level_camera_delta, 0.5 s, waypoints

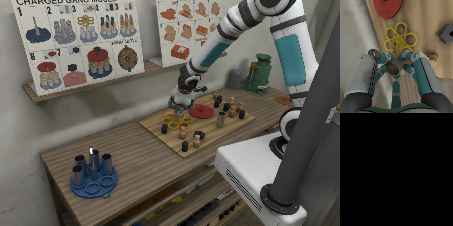R 83 585 1033, -8 86 51, -57 38 -73, 34, tips 0 -25 146, 22 -8 146, 15 21 146, -14 19 147, -25 -8 147. Base. Camera 723, 4 52 86, 100 -7 0

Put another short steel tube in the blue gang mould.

R427504368497505500485t500509496i487506494m492490495r508488494l515501494 B500500500
